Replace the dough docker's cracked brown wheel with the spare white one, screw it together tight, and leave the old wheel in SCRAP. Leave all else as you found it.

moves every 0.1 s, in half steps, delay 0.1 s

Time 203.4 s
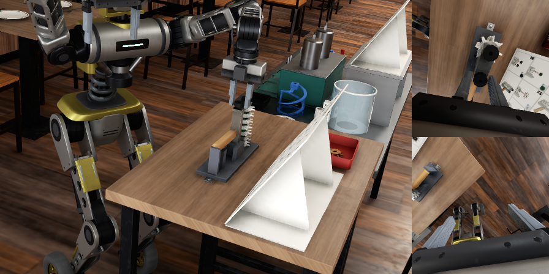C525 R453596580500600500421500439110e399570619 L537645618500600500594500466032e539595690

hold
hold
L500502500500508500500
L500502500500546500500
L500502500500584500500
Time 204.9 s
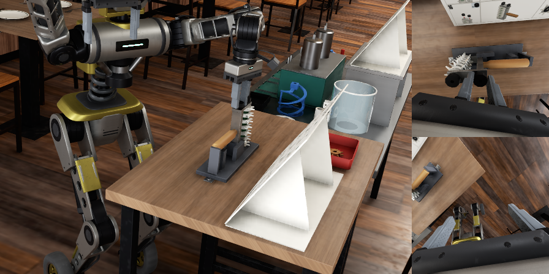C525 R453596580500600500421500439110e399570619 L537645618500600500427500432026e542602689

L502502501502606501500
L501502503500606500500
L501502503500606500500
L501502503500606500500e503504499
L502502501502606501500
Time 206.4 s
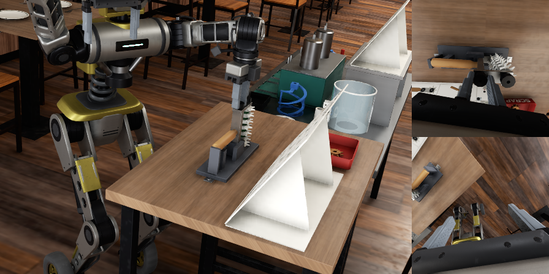C525 R453596580500600500421500439110e399570619 L537645618500600500565500576026e544609687

L500502500500600500510
L500502500500562500506
hold
hold
L500498500500500500500
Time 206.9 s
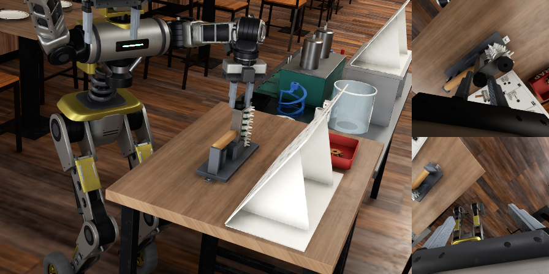C525 R453596580500600500421500439110e399570619 L537646618500600500596500528032e544610687

hold
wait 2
L500500500500456500500e498490504
L500500500500410500500
L500500500500394500500
L500500500500394500500
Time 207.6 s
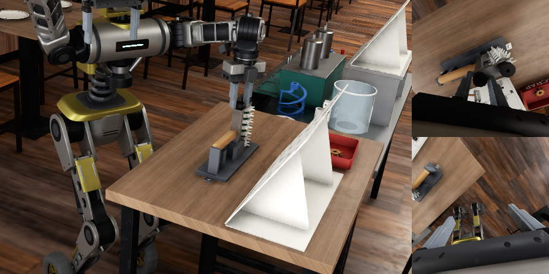C525 R453596580500600500421500439110e399570619 L537646618500600500582500558032e544609687

L500500500500394500500
L500500500500394500500
L500500500500394500500
L500500500500394500500
L500500500500394500500
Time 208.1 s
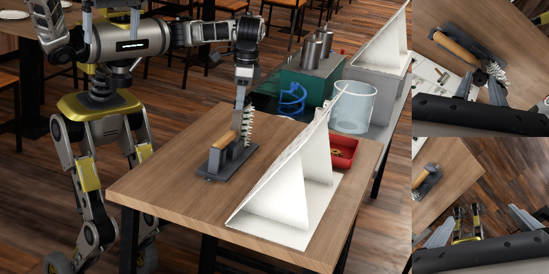C525 R453596580500600500421500439110e399570619 L537646618500600500495500600032e544607688

L500500500500394500500
L500500500498394499500
L500500500498394499500e500486506
L500500500499394502500
L500500500499394502500
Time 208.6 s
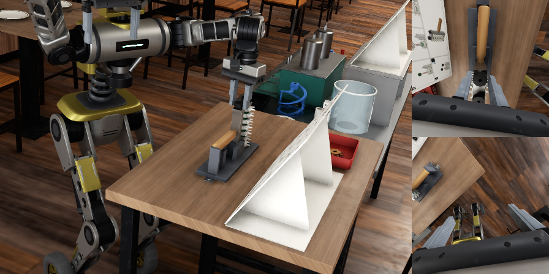C525 R453596580500600500421500439110e399570619 L537646618500600500413500548032e543605688

L500500500500394500500
L500500500500394500500
L500500500500394500500
L500500500500396500500
L500500500500396500500
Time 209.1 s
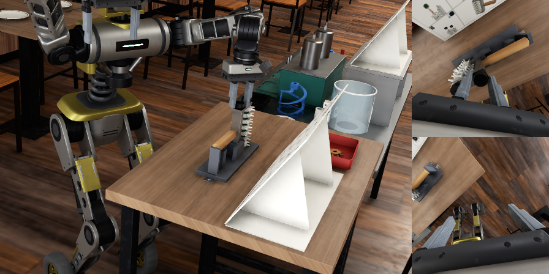C525 R453596580500600500421500439110e399570619 L537646618500600500413500452032e543603689

L500500500500394500500
L498500499500394500500e493484501
L500500500502394501500
L500498500499394502500
L500500500500394500500
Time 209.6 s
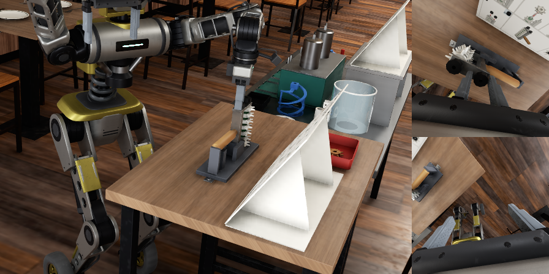C525 R453596580500600500421500439110e399570619 L537646618500600500494500400032e542600689

L499500502500394500500
L500500500500394500500
L500500500500394500500
L500500500500402500500
L500500500499440502500
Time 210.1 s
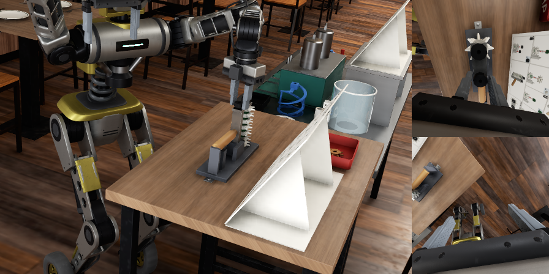C525 R453596580500600500421500439110e399570619 L537646618500600500581500442032e540597690

L500500500500478500500
L500500500500496500500
L500500500500500500481
hold
L500500500
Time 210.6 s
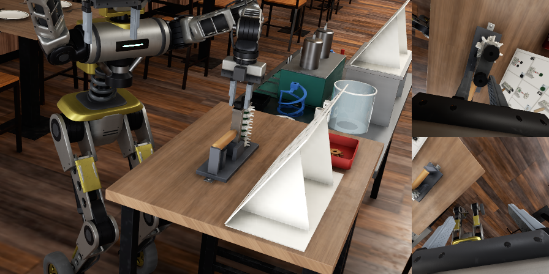C525 R453596580500600500421500439110e399570619 L537646618500600500594500466027e540597690

hold
L500500500500508500500
L500500500500546500500
L500500500500586500500
L500500500500602500500
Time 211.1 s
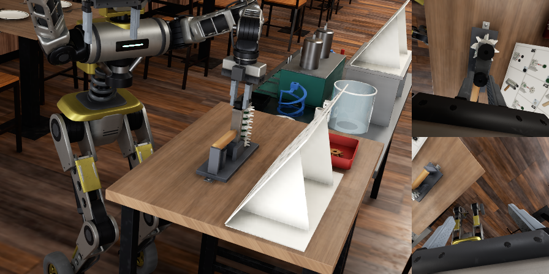C525 R453596580500600500421500439110e399570619 L537646618500600500583500445027e540597690

L500500500500606500500
L500500500500606500500
L499500502500606500500e503504499
L499500502500606500500
L499500502500606500500
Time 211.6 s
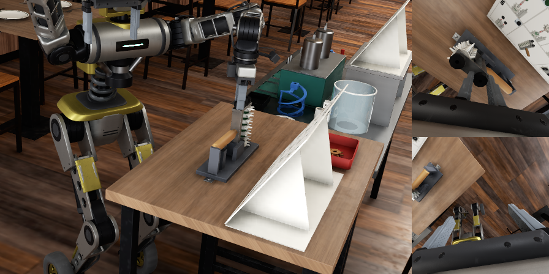C525 R453596580500600500421500439110e399570619 L537646618500600500498500400027e542600689

L499500502500606500500
L499500502500606500500
L499500502500606500500
L500500500500606500500
L500500500502606501500
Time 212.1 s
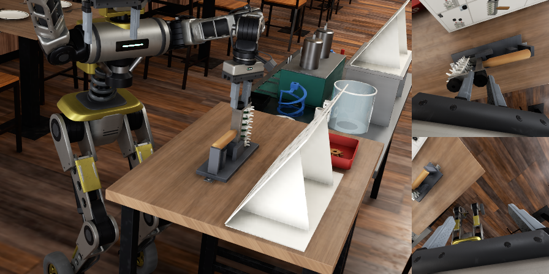C525 R453596580500600500421500439110e399570619 L537646618500600500414500448027e543603689

L499500502500606500500
L501500503499606502500
L501500503499606502500
L499502502500606500500
L499502502500606500500
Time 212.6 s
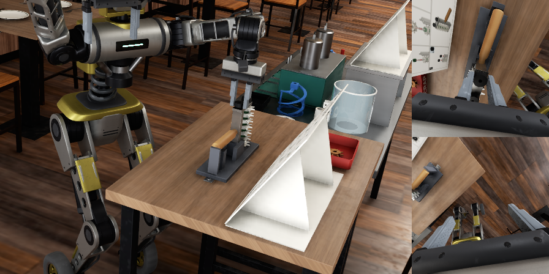C525 R453596580500600500421500439110e399570619 L537646618500600500411500545027e544606688

L500502500500606500500
L502502501502606501500e499502502
L502502501500606500500
L501500503500606500500
L502500501500606500500
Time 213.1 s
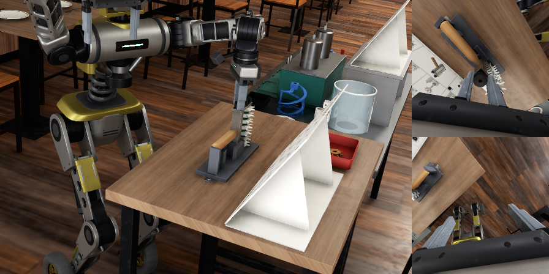C525 R453596580500600500421500439110e399570619 L537646618500600500490500600027e544607688

L500500500500606500500
L500500500500606500500
L499500502500606500500
L499500502500606500500
L502500501500600500510
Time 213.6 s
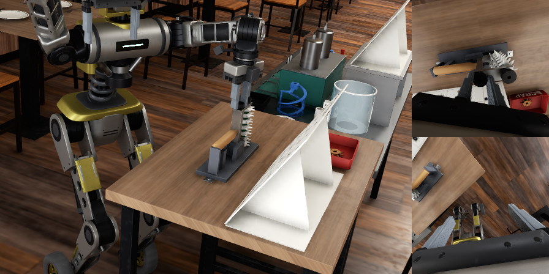C525 R453596580500600500421500439110e399570619 L537646618500600500579500561027e544609687

L502500501500562500506
hold
hold
L498500499500500500500
hold
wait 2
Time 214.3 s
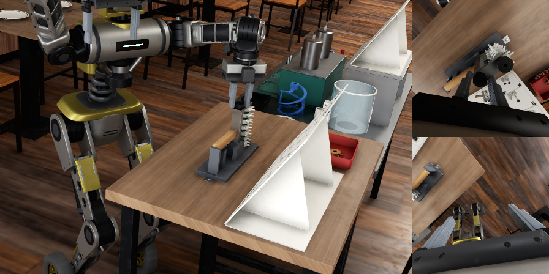C525 R453596580500600500421500439110e399570619 L537646618500600500596500528033e544610687

L500500500500454500500
L500500500500406500500
L500500500500392500500
L500500500500390500500e498488504
L500500500500390500500
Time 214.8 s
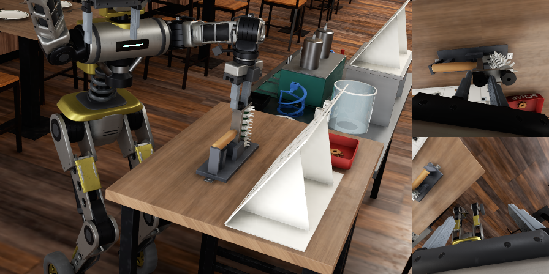C525 R453596580500600500421500439110e399570619 L537646618500600500559500581033e544609687

L500500500499390502500
L500500500499390502500
L502500501500390500500
L500500500500390500500
L500500500500390500500
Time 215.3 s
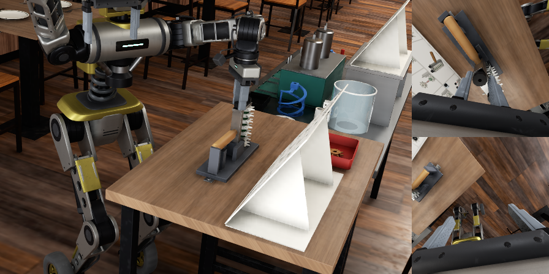C525 R453596580500600500421500439110e399570619 L537646618500600500460500591033e544607688

L500500500500390500500
L500500500500390500500
L500500500500390500500e497486503
L500500500500390500500
L500498500500390500500
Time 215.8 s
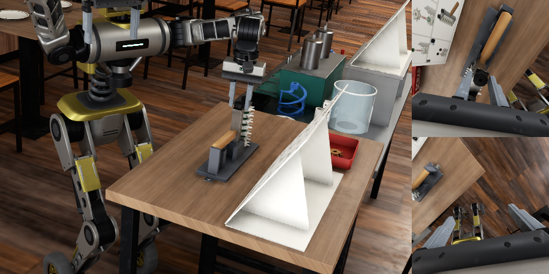C525 R453596580500600500421500439110e399570619 L537646618500600500401500510033e543605689

L500500500500390500500
L500500500500390500500
L498500499500390500500
L500500500500390500500
L500500500500392500500
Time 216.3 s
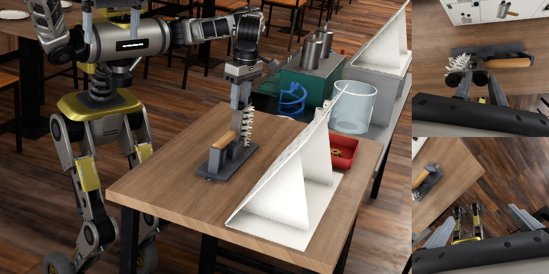C525 R453596580500600500421500439110e399570619 L537646618500600500441500419033e543603689

L500500500500392500500
L500500500500396500500e494484504
L500500500500424500500
L500500500500458500500
L500500500500482500500
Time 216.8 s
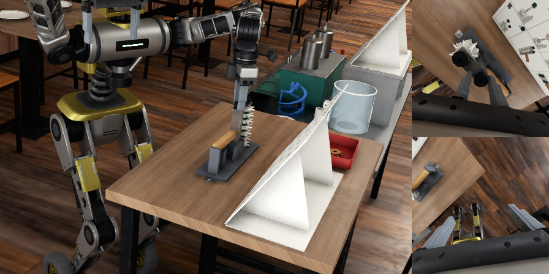C525 R453596580500600500421500439110e399570619 L537646618500600500523500403033e542600690

hold
hold
L500500500500482500500
L500500500500466500481
L500500500500474500500
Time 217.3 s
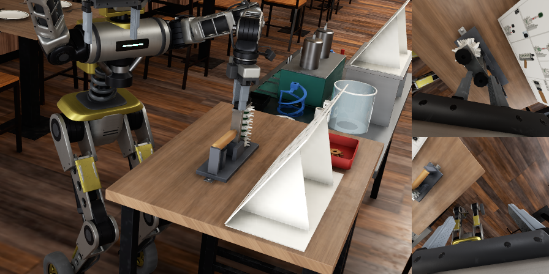C525 R453596580500600500421500439110e399570619 L537646618500600500537500407033e541599690

hold
hold
L500500500500508500500
L500500500500546500500
L500500500500586500500
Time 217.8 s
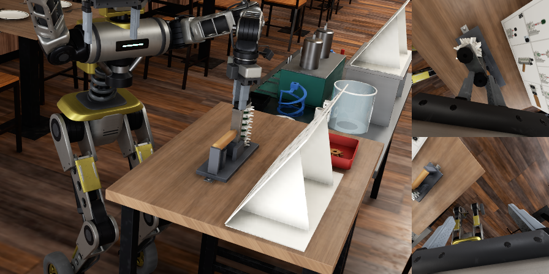C525 R453596580500600500421500439110e399570619 L537646618500600500538500407026e541599690

L500500500500602500500
L500500500500606500500
L499500502500606500500
L499500502500606500500
L499500502500608500500
